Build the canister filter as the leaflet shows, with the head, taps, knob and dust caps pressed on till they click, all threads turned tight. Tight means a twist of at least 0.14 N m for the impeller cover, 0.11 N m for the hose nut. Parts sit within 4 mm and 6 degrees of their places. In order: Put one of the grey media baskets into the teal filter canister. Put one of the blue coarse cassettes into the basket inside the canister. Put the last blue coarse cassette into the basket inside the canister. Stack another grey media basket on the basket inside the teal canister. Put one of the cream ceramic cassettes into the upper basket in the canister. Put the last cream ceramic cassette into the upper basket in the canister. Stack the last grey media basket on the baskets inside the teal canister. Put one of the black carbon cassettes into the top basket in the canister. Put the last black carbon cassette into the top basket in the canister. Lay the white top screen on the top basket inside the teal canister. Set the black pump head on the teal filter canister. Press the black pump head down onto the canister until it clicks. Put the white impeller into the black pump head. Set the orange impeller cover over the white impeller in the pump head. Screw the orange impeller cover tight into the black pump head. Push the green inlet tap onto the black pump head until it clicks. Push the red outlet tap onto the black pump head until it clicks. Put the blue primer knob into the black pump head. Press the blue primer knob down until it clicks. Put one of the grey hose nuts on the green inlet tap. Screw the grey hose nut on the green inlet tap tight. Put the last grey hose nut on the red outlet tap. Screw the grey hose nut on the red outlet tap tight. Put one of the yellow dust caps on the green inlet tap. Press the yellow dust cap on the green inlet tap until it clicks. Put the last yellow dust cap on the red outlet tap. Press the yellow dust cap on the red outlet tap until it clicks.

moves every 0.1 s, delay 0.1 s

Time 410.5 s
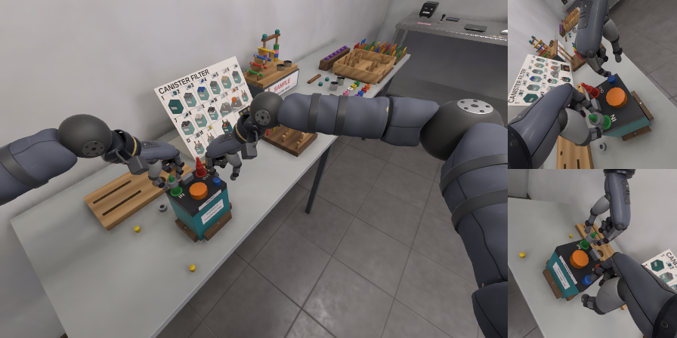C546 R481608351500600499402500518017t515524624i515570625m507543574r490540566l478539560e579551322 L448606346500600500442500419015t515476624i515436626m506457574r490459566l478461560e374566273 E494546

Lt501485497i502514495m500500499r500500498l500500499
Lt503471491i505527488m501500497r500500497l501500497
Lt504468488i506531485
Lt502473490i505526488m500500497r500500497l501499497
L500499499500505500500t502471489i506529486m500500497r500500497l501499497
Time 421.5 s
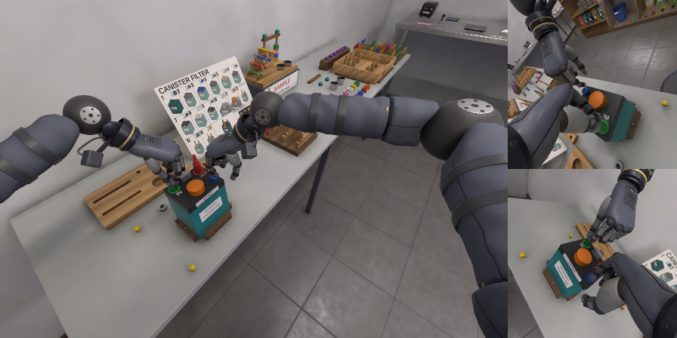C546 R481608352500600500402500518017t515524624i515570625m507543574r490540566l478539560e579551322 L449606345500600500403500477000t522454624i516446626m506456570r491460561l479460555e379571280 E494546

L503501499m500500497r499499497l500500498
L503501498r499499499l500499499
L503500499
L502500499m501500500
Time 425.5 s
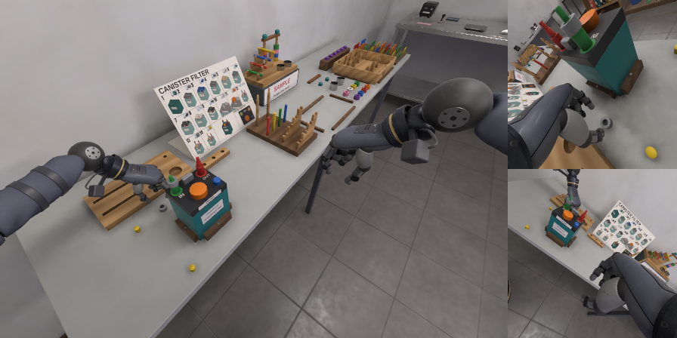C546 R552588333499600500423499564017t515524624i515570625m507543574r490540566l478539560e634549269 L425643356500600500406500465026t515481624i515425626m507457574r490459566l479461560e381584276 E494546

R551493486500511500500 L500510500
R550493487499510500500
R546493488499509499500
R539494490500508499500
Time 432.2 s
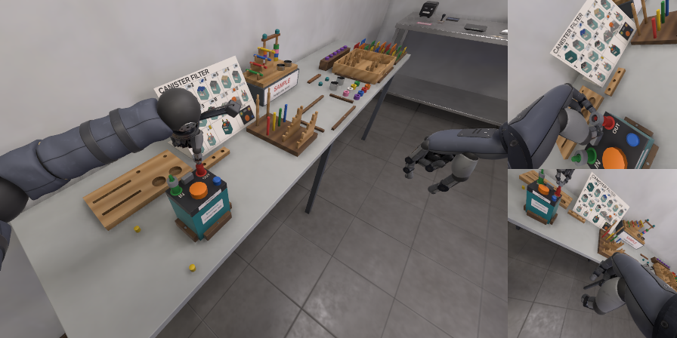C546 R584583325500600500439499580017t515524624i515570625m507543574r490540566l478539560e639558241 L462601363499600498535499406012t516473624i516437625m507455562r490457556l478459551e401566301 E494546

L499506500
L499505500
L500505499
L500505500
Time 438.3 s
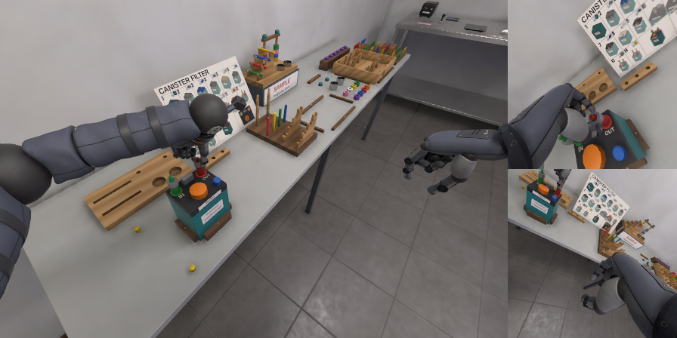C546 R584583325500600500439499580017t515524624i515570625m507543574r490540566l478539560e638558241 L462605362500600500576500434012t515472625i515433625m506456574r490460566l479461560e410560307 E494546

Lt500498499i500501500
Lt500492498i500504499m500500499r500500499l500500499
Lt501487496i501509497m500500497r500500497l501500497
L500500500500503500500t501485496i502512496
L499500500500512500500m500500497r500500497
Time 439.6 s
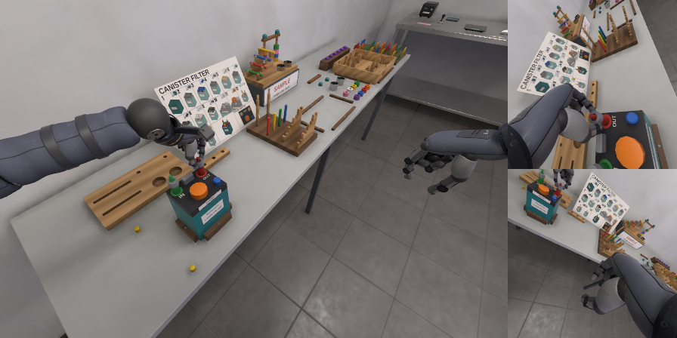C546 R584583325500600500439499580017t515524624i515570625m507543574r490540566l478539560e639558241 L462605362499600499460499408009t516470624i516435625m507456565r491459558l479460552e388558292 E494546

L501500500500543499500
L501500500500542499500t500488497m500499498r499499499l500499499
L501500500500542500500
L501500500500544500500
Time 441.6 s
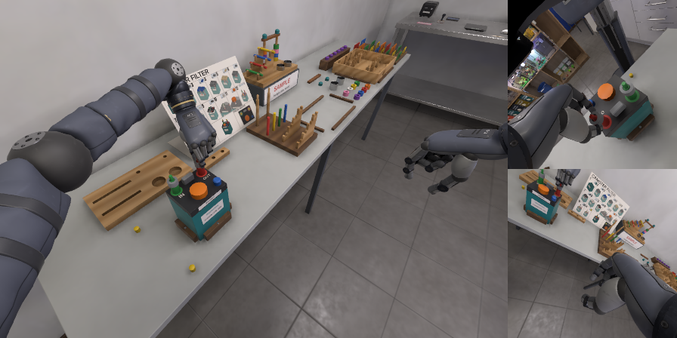C546 R584583325500600500439499580017t515524624i515570625m507543574r490540566l478539560e638558241 L462605362499600500435500576014t515473625i515434625m507455562r490457556l478458551e423559311 E494546

L499501500500455500500t501503500i500496500e448507481
L498500500500448500500i500497500
L498499499500447500500t500502500m500501502r500501501l500501501
L499499499501447499500m500501506r500501502e452499470
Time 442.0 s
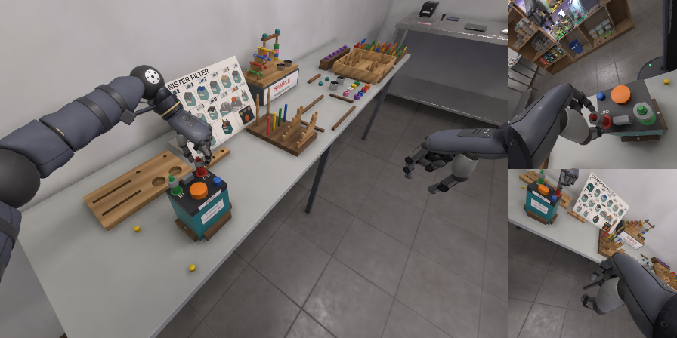C546 R584583325500600500439499580017t515524624i515570625m507543574r490540566l478539560e639558241 L462605362499600499401499514018t516476625i515430625m507455563r490457556l478458551e402561302 E494546

L501500500501449499500i500499500m500501508r500502506l501502505
L501500500501453499500m500501507r500501504l501501504
L500500500501457500500m500500503r500501507l501501506
L500500500500459500500m500500502
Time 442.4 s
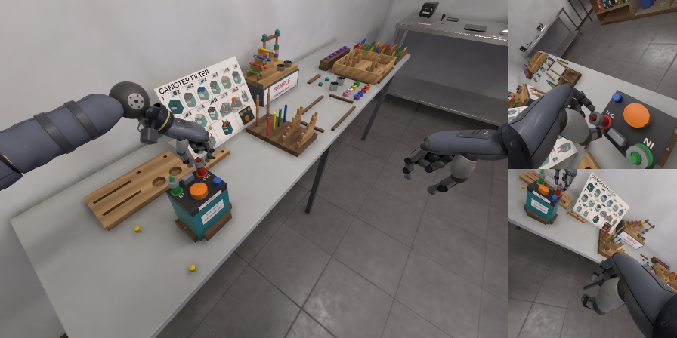C546 R584583325500600500439499580017t515524624i515570625m507543574r490540566l478539560e639558241 L462606362499600500416499446019t516477625i515429625m507457571r490459562l479460556e388558292 E494546

L500500500500460499500m500500502r500501504l500501504
L500500500500460499500l500500502
L500499500500459500500m500500502l500500501
L500500500500456500500
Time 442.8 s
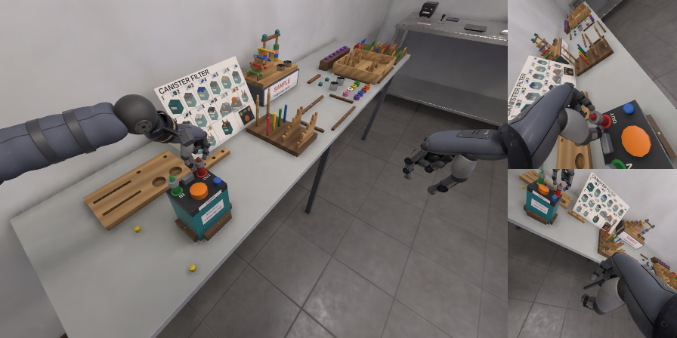C546 R584583325500600500439499580017t515524624i515570625m507543574r490540566l478539560e639558241 L462606362500600499462499408019t516477625i515429625m507457573r490460566l479461560e388554292 E494546

L500500501500453500500
L500500501500450500500
L500500501500447501500e535496524
L500500501500446501500
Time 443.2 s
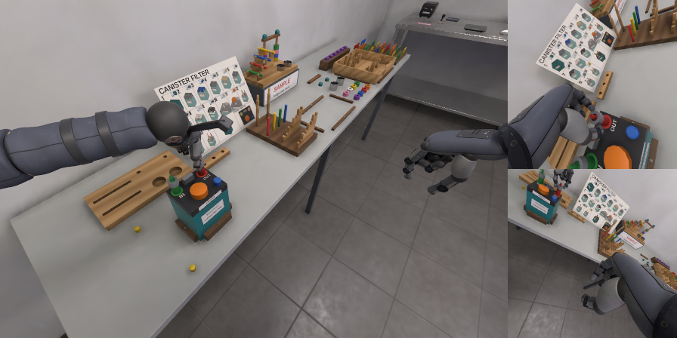C546 R584583325500600500439500580017t515524624i515570625m507543574r490540566l478539560e639558241 L462605362501600500534500406019t516477625i515429625m507457573r490460566l479461560e399553300 E494546

L500499500500451501500
L500500499499462500500e531502516
L500501499499475500500e522497511
L499500499499488501500
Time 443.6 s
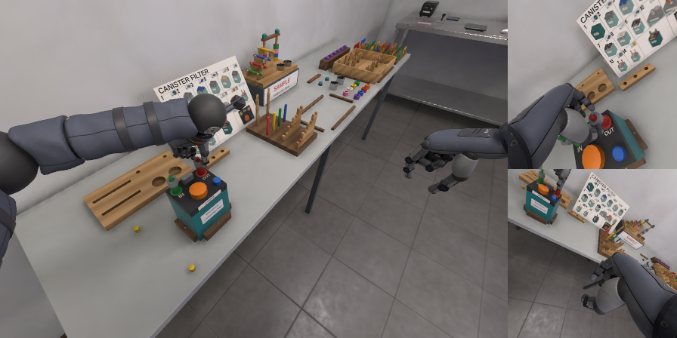C546 R584583325499600500439499580017t515524624i515570625m507543574r490540566l478539560e638558241 L462605362501600500580500440019t516477625i515429625m507457573r490460566l479461560e411554307 E494546

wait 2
L500500500500500500500
hold
Lt499494499i500504500
hold
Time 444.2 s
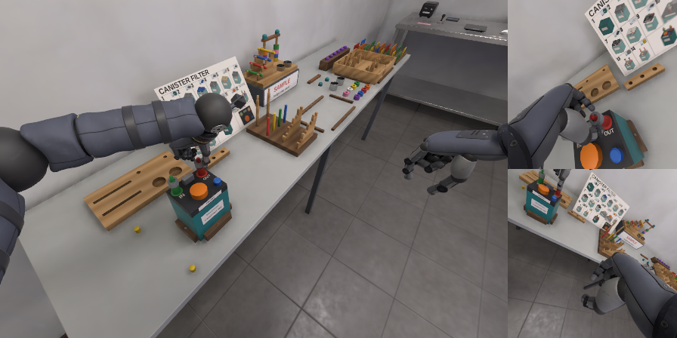C546 R584584325500600500439499580017t515524624i515570625m507543574r490540566l478539560e638558241 L462606362500600500582500442018t515476625i515430625m507457573r490460566l479461560e412554308 E494546

Li500504500
Lt500501500i500504500
Li500504500
Li500502500
Lt500495499i500503499
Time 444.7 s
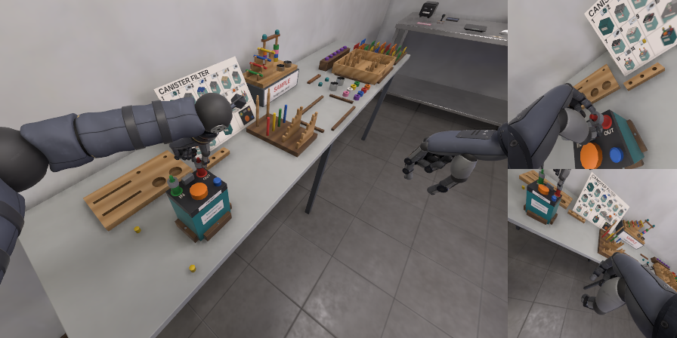C546 R584584325500600500439499580017t515524624i515570625m507543574r490540566l478539560e638558241 L462606362500600500582500442014t515475624i515434625m507457573r490460566l479461560e412554308 E494546

Lt501492498i501506498m500500498r500500497l500500497
L500500500500504500500t501494499i501504499m500500497l501500497
L500500500500513500500i501505499m500500497r500500497
L500500500500525500500t500495499m500500497r500500497l501499498
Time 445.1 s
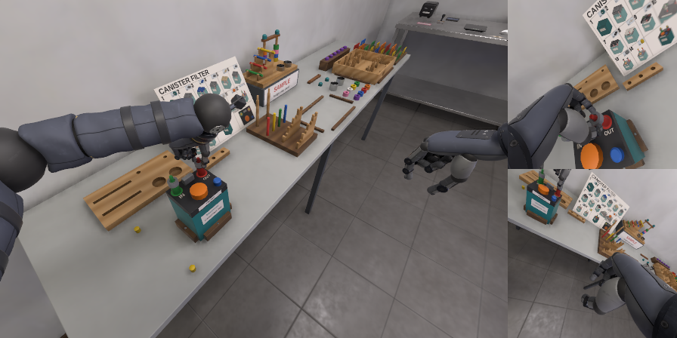C546 R584584325499600500439499580017t515524624i515570625m507543574r490540566l478539560e638558241 L462606362500600500576500435012t515473624i515435625m507457571r490460563l479461557e410554307 E494546

L500500500500539499500m500500497l500500498e469494484
L500500500500548499500t500494499i501506499m500500497r500499497l500500498
L500500500500551500500m500500497l500500498
L501500500500551500500t501493499i501507498r500499498e468502477
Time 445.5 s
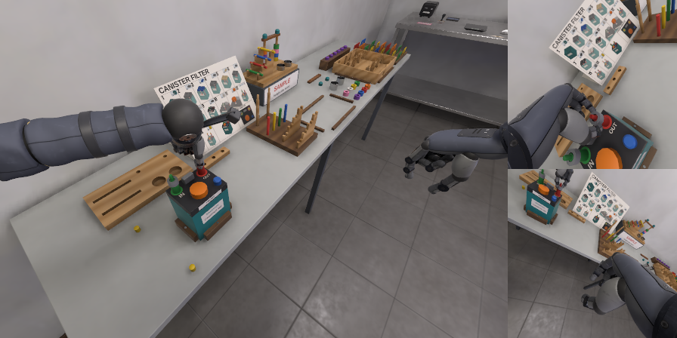C546 R584583325500600500439499580017t515524624i515570625m507543574r490540566l478539560e639558241 L462605363500600500520500402012t515473624i516435625m507457567r490459560l479460554e396552299 E494546

L501501500500551499500t501492498i501508497m500499497r500499498l500499498
Re500499500 L501501499500549499500t501490498i501510497e480497483
L501500499500544499500t501489497i502511497m500499498r500499498l500499498
L501500500500540500500t501489497i502513497m500499498
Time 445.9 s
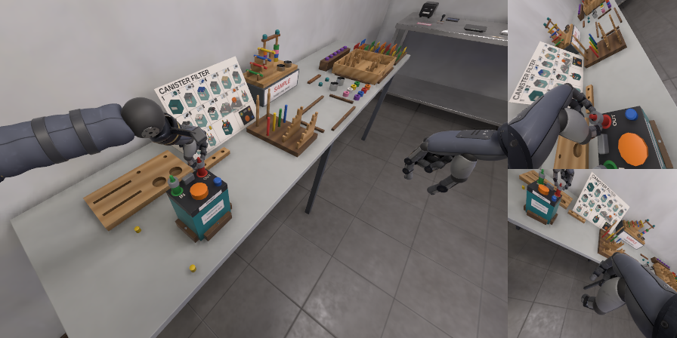C546 R584583325500600500439499580017t515524624i515570625m507543574r490540566l478539560e639558241 L463606362500600499450499413011t515472624i515435625m507456564r490458558l478459552e388552291 E494546

L500500500500539500500r499499498l500499499
L500500500500539500500r499499499l500499499
L500500499500540499500e510509509
L500500499500544500500
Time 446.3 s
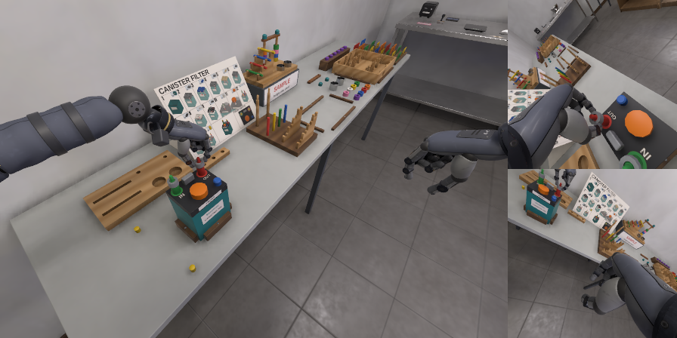C546 R584583325500600500439499580017t515524624i515570625m507543574r490540566l478539560e639558241 L462606362500600499411499455011t515472624i515435625m507455563r490458556l478458551e390556293 E494546

L500500499500548500500
L500500499500550500500e535508524
L500500499501552500500
L500500499501552500500
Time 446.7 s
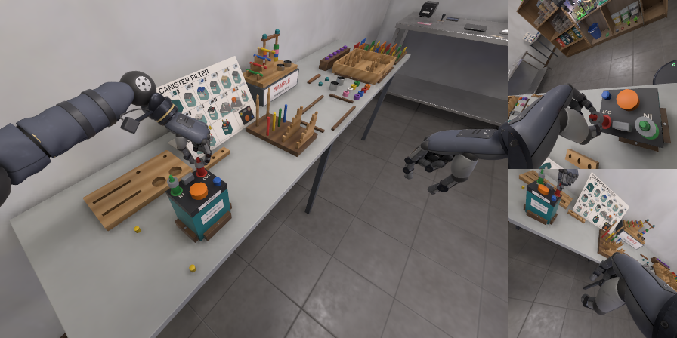C546 R584583325500600500439499580017t515524624i515570625m507543574r490540566l478539560e639558241 L462606362500600500404500528011t515472624i515435625m507455563r490457556l478458551e404560303 E494546

L500500499500551500500e556494526
L500500499500543501500
L500499500500532501500
L499499500500518501500
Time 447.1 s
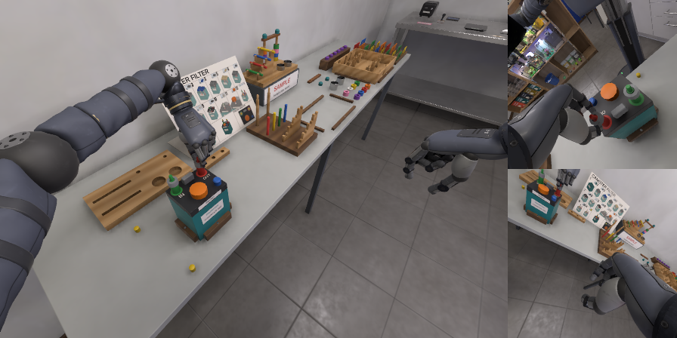C546 R584583325500600500439500580017t515524624i515570625m507543574r490540566l478539560e638558241 L463605362501600500439501579012t516473624i515436625m507455563r490457556l478458551e424557311 E494546

hold
hold
hold
hold
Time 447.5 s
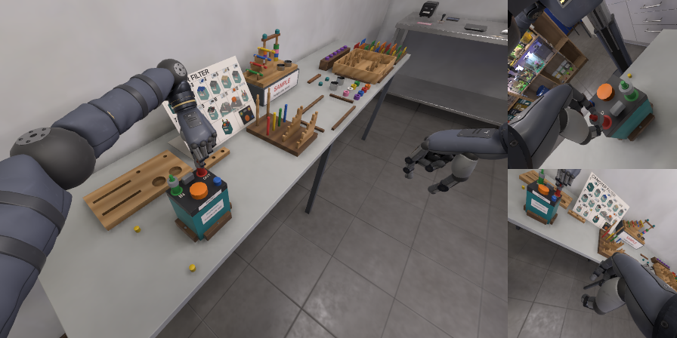C546 R584583325500600500439499580017t515524624i515570625m507543574r490540566l478539560e638558241 L463605362500600500443500582012t515473624i515436625m507455563r490457556l478458551e427557312 E494546

hold
hold
L498499500
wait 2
Lt501490498i502510497
Lt500496499i500504499
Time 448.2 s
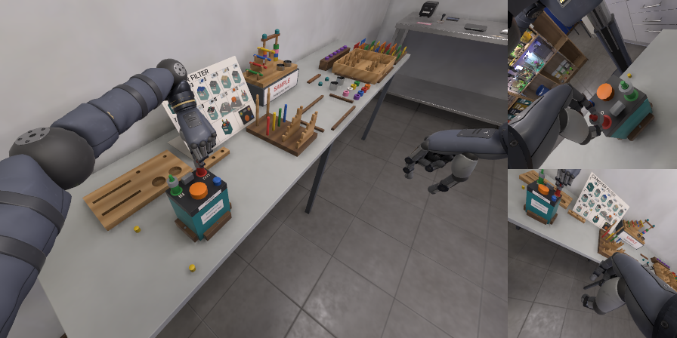C546 R584583325499600500439499580017t515524624i515570625m507543574r490540566l478539560e638558241 L462605362500600500443500582012t515472624i515436625m507455563r490457556l478458551e426557312 E494546

Lt500501500i500499500
Lt500502500i500499500
L499499500t500504500i500498500
L499500500500501500500i500498500
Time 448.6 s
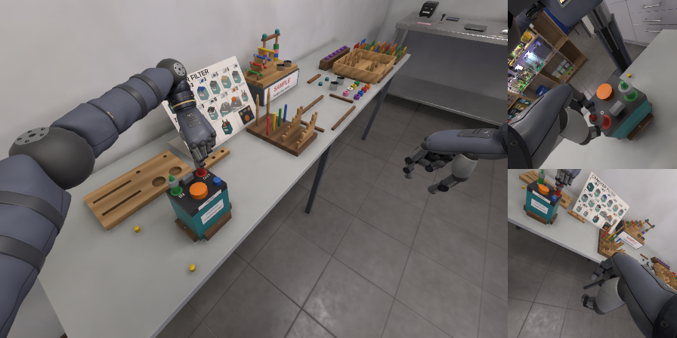C546 R584583325500600500439499580017t515524624i515570625m507543574r490540566l478539560e638558241 L462605362500600500443500582014t515474624i515433626m507455563r490457556l478458551e426557312 E494546

Lt500502500
Li500499500
L500500500500499500500
L500500500500495500500
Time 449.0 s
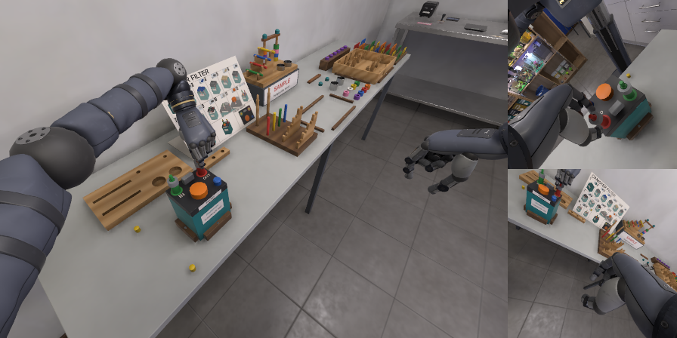C546 R584583325500600500439499580017t515524624i515570625m507543574r490540566l478539560e638558241 L462605362500600500443500582018t515476624i515431626m507455563r490457556l478458551e427557312 E494546

L500500500500488500500i500499500m500501505r500502503l500500502
L500500500500474500500m500502507r500502506l501502505e468502490
L500500500500459500500i500499500m499502508r500502506l500501503
L499500499500450500500i500499500m499500506r500500503l501502505
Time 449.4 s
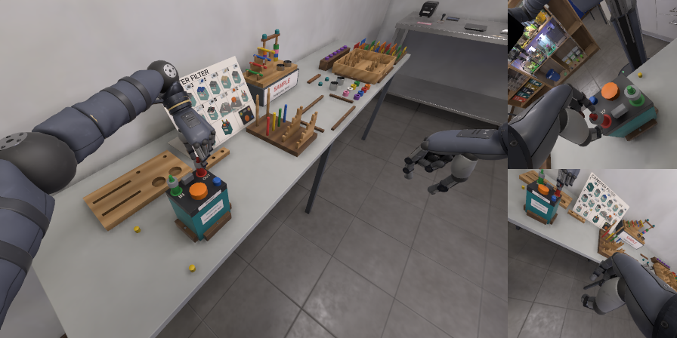C546 R584584325499600500439499580017t515524624i515570625m507543574r490540566l478539560e638558241 L462606363499600500417499556017t515476624i515430626m507457569r490460561l478460555e414559308 E494546

L499500499500448499500m500499504r500500502l500500503e445503472
L500499499501448499500t500501501m500500502r500500502l500500502
L501499500501448499500m500500502l500500502
L501499500500452499500r500500502e469482478
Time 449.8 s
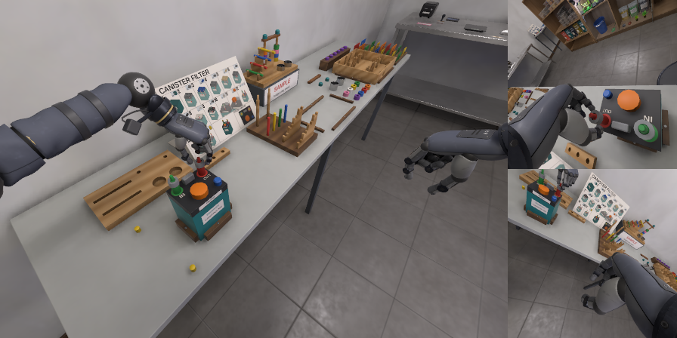C546 R584583325500600500439499580017t515524624i515570625m507543574r490540566l478539560e639558241 L462606363499600500402499481019t515477625i515429626m506457573r490460564l478460558e394558296 E494546

L500499500500457499500r500500502
L500500500500460500500r500500502
L500500500500462500500
L500500500500463499500l501501501e499477497
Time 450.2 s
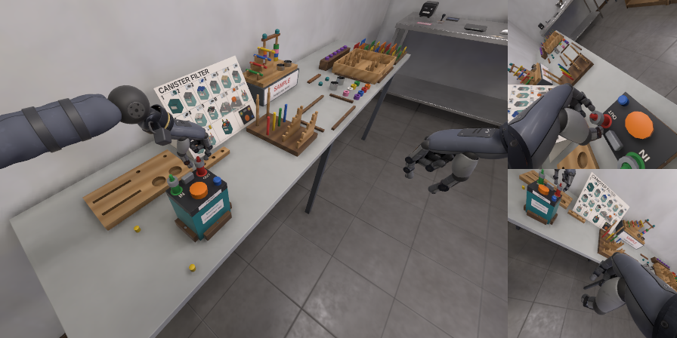C546 R584583325500600500439499580017t515524624i515570625m507543574r490540566l478539560e639558241 L462605363499600499431499428019t515477625i515429626m506457574r490460566l478460559e388549291 E494546

L500500500500462499500
L500500500500460500500
L500500500500458501500
L500499501500455500500e523492517
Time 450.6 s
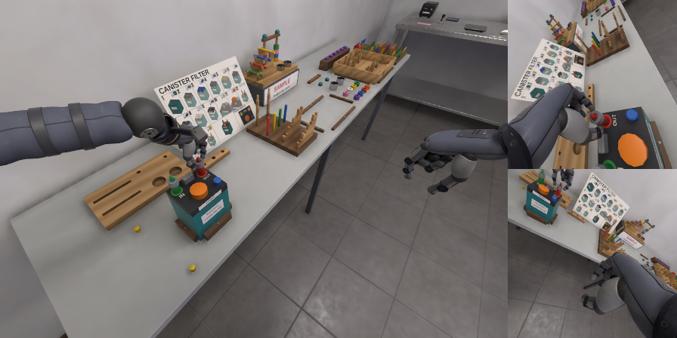C546 R584583325500600500439499580017t515524624i515570625m507543574r490540566l478539560e639558241 L462606362500600499483499401019t515477625i515429626m506457574r490460566l479461560e391543294 E494546

L500499501500451500500
L500499500500448501500
L500500500500447501500e540498524
L501500500500448500500
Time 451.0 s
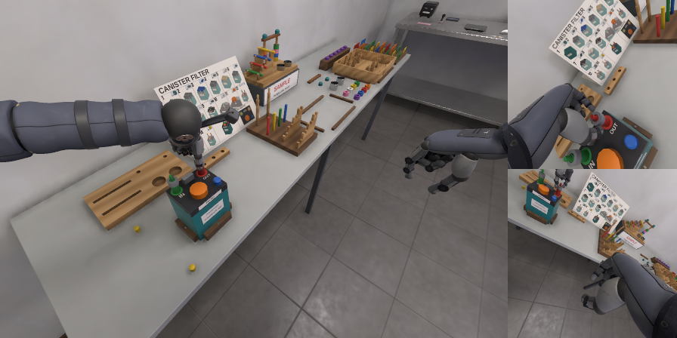C546 R584583325500600500439499580017t515524624i515570625m507543574r490540566l478539560e638558241 L462605363501600500555500417019t515477625i515429626m506457574r490460566l479461560e405541303 E494546

L500500500500449500500
L500501499499458501500e535503514
L500501499499470501500e529493509
L500499499499484500500
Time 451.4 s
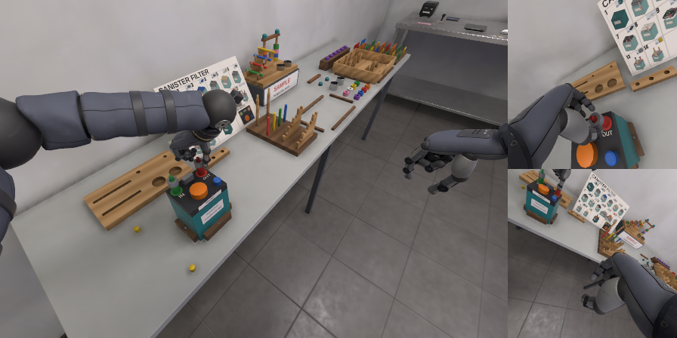C546 R584583325500600500439500580017t515524624i515570625m507543574r490540566l478539560e638558241 L462605363500600501593500464019t515477625i515429626m506457574r490460566l479461560e420541309 E494546

hold
L500500499500499500500
hold
hold
